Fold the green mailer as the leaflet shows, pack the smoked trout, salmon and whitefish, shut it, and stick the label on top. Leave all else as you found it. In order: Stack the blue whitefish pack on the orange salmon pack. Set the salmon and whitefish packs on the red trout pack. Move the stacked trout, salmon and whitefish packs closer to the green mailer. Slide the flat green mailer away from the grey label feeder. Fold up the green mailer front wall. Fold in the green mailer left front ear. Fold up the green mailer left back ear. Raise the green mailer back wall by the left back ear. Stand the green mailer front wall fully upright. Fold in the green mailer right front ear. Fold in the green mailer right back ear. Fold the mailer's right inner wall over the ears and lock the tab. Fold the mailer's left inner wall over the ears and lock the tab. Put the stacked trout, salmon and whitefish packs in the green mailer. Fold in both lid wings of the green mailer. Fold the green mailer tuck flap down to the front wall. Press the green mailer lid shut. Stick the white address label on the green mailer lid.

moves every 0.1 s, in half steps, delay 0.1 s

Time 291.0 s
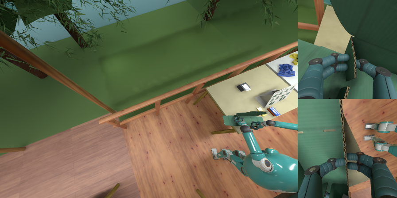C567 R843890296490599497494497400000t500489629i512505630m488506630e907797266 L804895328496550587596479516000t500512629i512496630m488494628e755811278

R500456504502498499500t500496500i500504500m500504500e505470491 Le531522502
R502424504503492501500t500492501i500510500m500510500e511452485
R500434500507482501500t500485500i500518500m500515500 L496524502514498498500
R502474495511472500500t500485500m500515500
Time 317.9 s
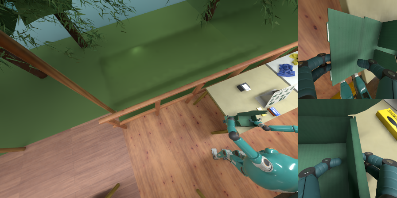C567 R862899323513575565599488494026t500478630i512521631m488521631e901799268 L773894311540592499592460496042t500530629i512471630m488471630e713801260

L555406497499500524500
L568412498500500522500i500501500
L581428497499500518500
L592440497498500512500m500501500
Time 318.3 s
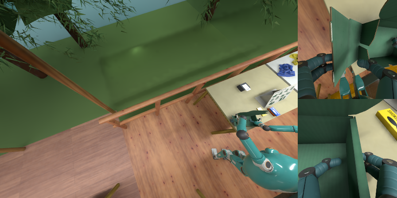C567 R862899323513575565599488494026t500478630i512521631m488521631e901799268 L789874311524597499597476496042t500530629i512471630m488471631e725785264

L599454498
L602466497i500502500e572478522
L602486497501500491500
L598504496501502480500m500502500
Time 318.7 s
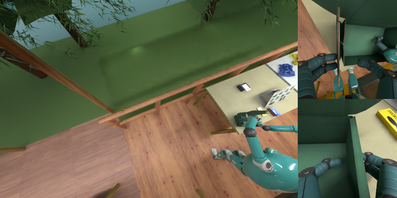C567 R862899323513575565599488494026t500478630i512521631m488521631e901799268 L811868310526596499596474496042t500530629i512471631m488471631e739781268

L577528499499500470500m500501500
L559544502498500464500
L539558501499500461500i500501500
L524560501500500463500
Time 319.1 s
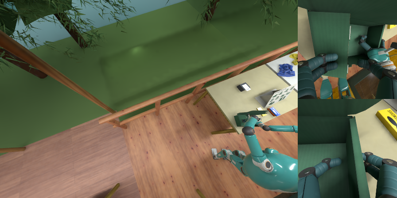C567 R862899323513575565599488494026t500478630i512521631m488521631e901799268 L823877309550587498587450496041t500530629i512472630m488472630e738793272

L511542500499500477500
hold
hold
Lm500499500
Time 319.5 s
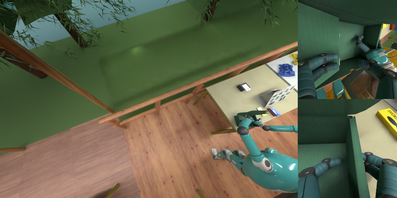C567 R862899323513575565599488494026t500478630i512521631m488521631e901799268 L824880309555583498583445497041t500530629i512472630m488472630e735800273

hold
Li500499501
Lm500498501e491516499
Le482534499
Li500499500e480544498
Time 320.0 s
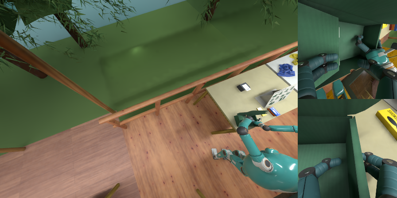C567 R862899323513575565599488494026t500478630i512521631m488521631e901799268 L824880309556583498583444497041t500530629i512472631m488472631e734803273

Li500499500e479548496
Le481550495
Le482552494
Le486554493
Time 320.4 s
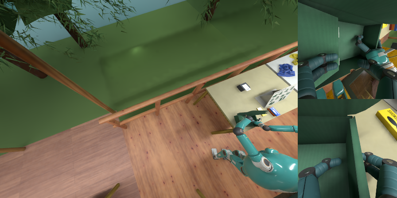C567 R862899323513575565599488494026t500478630i512521631m488521631e901799268 L824880309556583498583444496041t500530629i512472631m488471631e730813272

Le488554492
Li500499499e491556493
Lm500498500e494558492
L477490501499500498500e481546484
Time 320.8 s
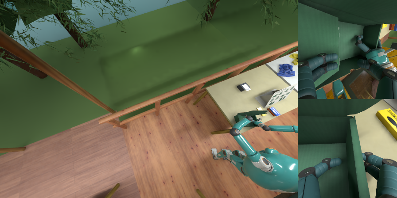C567 R862899323513575565599488494026t500478630i512521631m488521631e901799268 L824880309556583498583444496041t500530629i512471630m488471631e729825270

L441462503501498497500i500499500e452512472
L410450507506494500500
L398456514513490501500
L394476522519486505500i500500501m500500501
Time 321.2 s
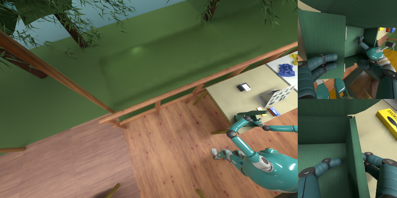C567 R862899323513575565599488494026t500478630i512521631m488521631e901799268 L805871311556583507583444497043t500530629i512471630m488470631e716823263

L395488528526484506500
L394496531528482506500i500501500m500501500
L391502530526484500500
L397518523518488491500
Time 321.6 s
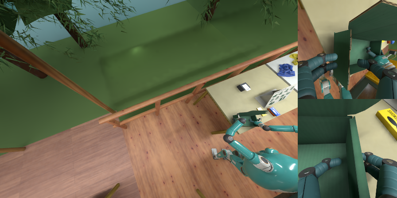C567 R862899323513575565599488494026t500478630i512521631m488521631e901799268 L785870318552581527585447497042t500530629i512471631m488470631e701819250

L409540511508492477500
L447560507504496472500
L504574505501498480500e499544492
L559566502501500491500
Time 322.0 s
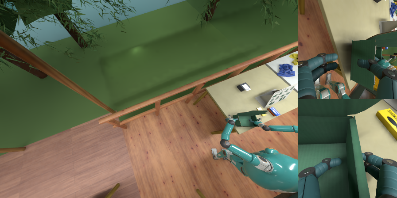C567 R862899323513575565599488494026t500478630i512521631m488521631e901799268 L776883319564570532575433498042t500530629i512471630m488471631e695825241

L594536498
L610510498
L613502497499500503500
L600504496498500512500
